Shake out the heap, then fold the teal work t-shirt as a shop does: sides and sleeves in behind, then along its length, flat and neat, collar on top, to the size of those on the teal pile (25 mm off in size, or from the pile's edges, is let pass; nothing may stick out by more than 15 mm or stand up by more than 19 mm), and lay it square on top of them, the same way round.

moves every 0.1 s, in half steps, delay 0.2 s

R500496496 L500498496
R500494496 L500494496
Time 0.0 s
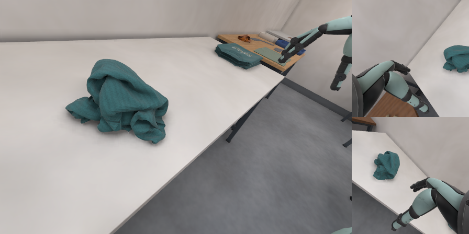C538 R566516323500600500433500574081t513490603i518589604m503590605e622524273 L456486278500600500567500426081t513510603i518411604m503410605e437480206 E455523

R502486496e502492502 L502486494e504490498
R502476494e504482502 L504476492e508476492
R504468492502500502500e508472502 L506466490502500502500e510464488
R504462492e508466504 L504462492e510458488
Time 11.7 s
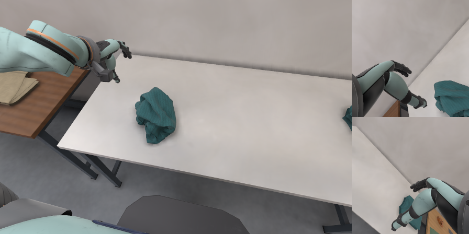C553 R627524279500600500520500598081t513490603i518589604m503590605e625527200 L456578348510594531471533410070t513502604i518420605m504419605e376527287 E512552

L464586500506504498500
L466588500506504500500
L468590500506504498500e496538504
L472590500506504498500e499540510
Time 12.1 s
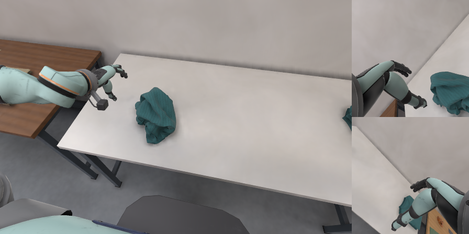C553 R627524279500600500520500598081t513490603i518589604m503590605e625527201 L448598349512593535469537412070t513502604i518420605m504419605e374535285 E512552

L474592501506504498500
L476590501506504498500
L482574501
L488550499504502500500
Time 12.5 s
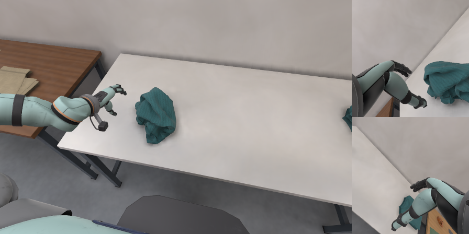C553 R627524279500600500520500598081t513490603i518589604m503590605e625527200 L443619350515591538467541415070t513502604i518420605m504419605e374546286 E512552

L494524498
L498506498500500500500
hold
hold
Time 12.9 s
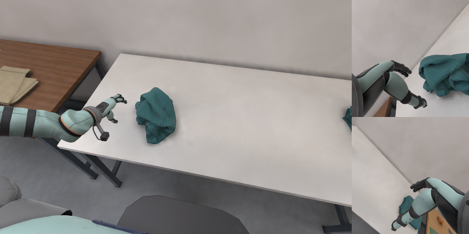C553 R627524279500600500521500598081t513490603i518589604m503590605e625527200 L441626350516591539466542416070t513502604i518420605m504419605e374551287 E512552

hold
hold
L498494500
L498492500
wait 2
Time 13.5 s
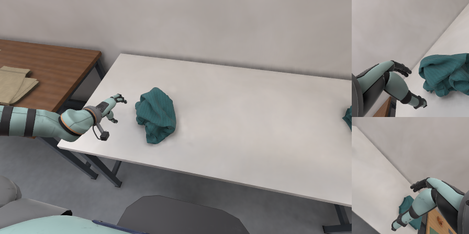C553 R627524279500600500521500598081t513490603i518589604m503590605e625527200 L441626350516591539466542416070t513502604i518420605m504419605e374551287 E512552

hold
L506506504504500498500
L511518511506500498500
L515530519508502496500
L519538525510502497500e519546523
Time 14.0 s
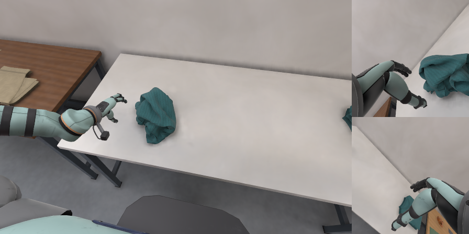C553 R627524279500600500521500598081t513490603i518589604m503590605e625527201 L442627351516590541466544417070t513502604i518420605m504419605e375554288 E512552

L521542525510502497500
L521540527510502497500
L519542527512502497500
L517542525512502497500
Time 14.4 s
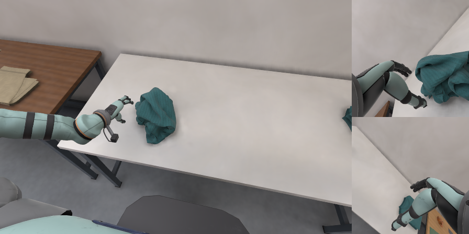C553 R627524279500600500521500598081t513490603i518589604m503590605e625527200 L446635356519587546466550420070t513502604i518420605m504419605e378562291 E512552

L515542525508502496500
L515542527506500496500
L515542527e533540518
L513542527
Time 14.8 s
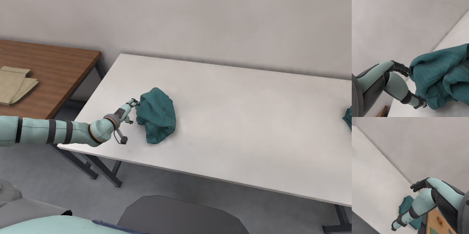C553 R627524279500600500521500598081t513490603i518589604m503590605e625527200 L451645362523583551466556425070t513502604i518420605m504419605e384574294 E512552

L511534521
R498496498 L507522514
L502510506
hold
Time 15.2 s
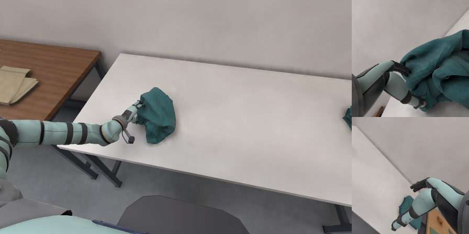C553 R627524279500600500521500598081t513490603i518589604m503590605e625527200 L454654368524582553467558425070t513502604i518420605m504419605e391582296 E512552

hold
hold
Lt500496500i500503500m500503500
Lt500494500i500505500m500505500
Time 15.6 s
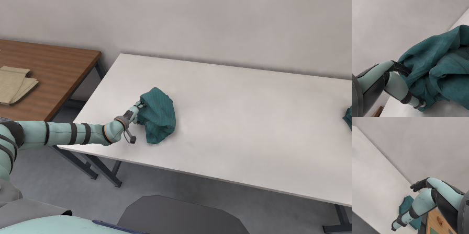C553 R627524279500600500521500598081t513490603i518589604m503590605e625527201 L454656369523582553467558425070t513502604i518420605m504419605e392584297 E512552

Li500505500m500505500
Lt500494500i500505500m500505500
Lt500494500i500505500m500505500
Lt500494500i500505500m500505500
Lt500495500i500505500m500505500
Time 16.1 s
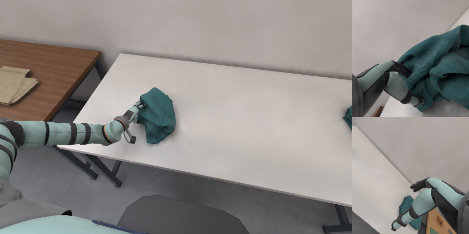C553 R627524279500600500521500598081t513490603i518589604m503590605e625527200 L454656369523582553467558425059t513496604i518425605m504424605e392584297 E512552

Lt499495500i500505500m500505500
Lt500495500i500505500m500505500
Li500505500m500505500
Lt500496500i500505500m500505500
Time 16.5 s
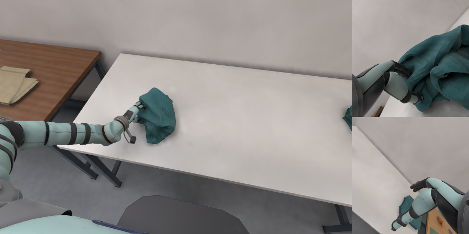C553 R627524279500600500521500598081t513490603i518589604m503590605e625527200 L454656369523582553467558425046t513490604i518431605m504431605e392584297 E512552

Lt500496500i500505500m500505500
Li500505500m500505500
Lt500496500i500505500m500505500
Lt500496500i500505500m500505500
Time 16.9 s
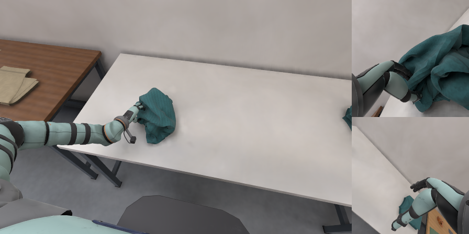C553 R627524279500600500521500598081t513490603i518589604m503590605e625527200 L454656369523582553467558425038t513486604i518436605m504436605e392584297 E512552

Lt500496500i500505500m500505500
Lt500496500i500505500m500505500
Lt500496500i500505500m500505500
Lt500496500i500505500m500505500
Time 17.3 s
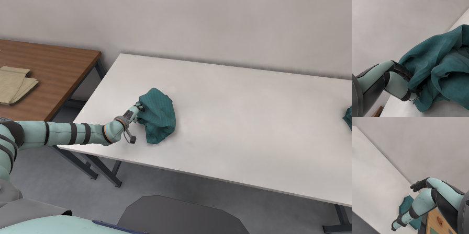C553 R627524279500600500521500598081t513490603i518589604m503590605e625527200 L454656369523582553467558425027t513482604i518442605m504442605e392584297 E512552

Lt500495500i500505500m500505500
Lt500495500i500506500m500506500
Lt500495500i500506500m500506500
Lt500495500i500506500m500506500
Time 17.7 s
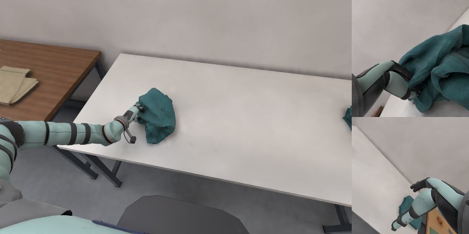C553 R627524279500600500521500598081t513490603i518589604m503590605e625527200 L454656369523582553467558425019t513478605i518447606m504447606e392584297 E512552

Lt499495500i500507500m500506500
Lt499494499i500507499m500506499
Lt500494499i500508498m500507499
Lt500493500i500508498m500507499
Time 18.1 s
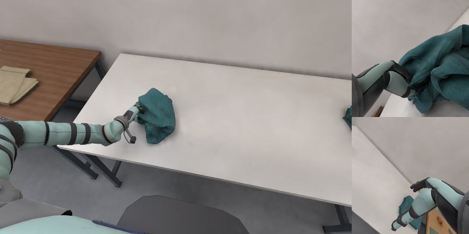C553 R627524279500600500521500598081t513490603i518589604m503590605e625527200 L454656369523582553467558425008t513474605i518453607m504454606e392584297 E512552

Lt500497500m500506499
Lt501491498i499506498m500504498
Lt502478492i498514494m500508495
Lt504468485i497520490m501512493
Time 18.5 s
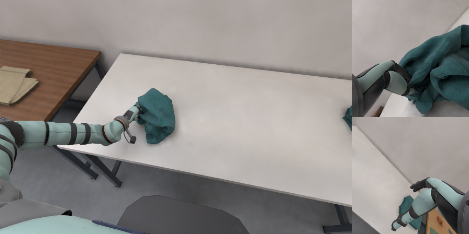C553 R627524279500600500521500598081t513490603i518589604m503590605e625527200 L454656369523582553467558425003t512473606i518457606m504458607e392584297 E512552

Lt504467484i497522489
hold
Lt504467484m502512493
Li497521489m502513493
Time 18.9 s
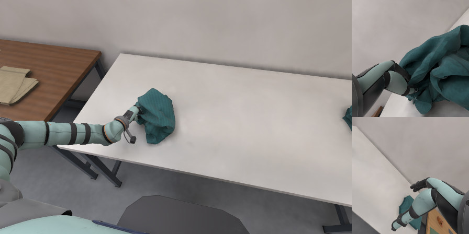C553 R627524279500600500521500598081t513490603i518589604m503590605e625527200 L454656369523582553467558425001t512472605i518459605m503458606e392584297 E512552

Lt504466484
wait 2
L500480498
L502460498
L506438498e480458507
L508422496e477446509
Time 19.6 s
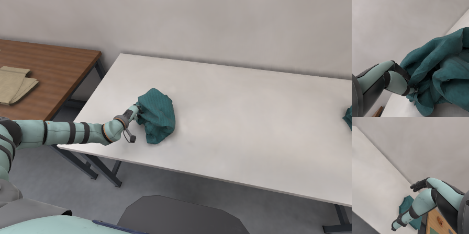C553 R627524279500600500521500598081t513490603i518589604m503590605e625527200 L455653369523582553467558425001t512472605i518459605m503458607e392583297 E512552

L508418496e478446505
L508416496e480446503
L508416494502500500500e482450501
L508416494506500498500e484456497
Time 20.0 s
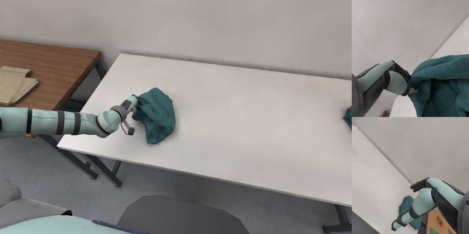C553 R627524279500600500521500598081t513490603i518589604m503590605e625527200 L457635368523582553467558425001t512472605i518459605m503458607e386569298 E512552

L510418497506500496500e486458497
L510416497506500498500e488460497
L510418497506500498500e490460497
L510418497508500496500e492460498
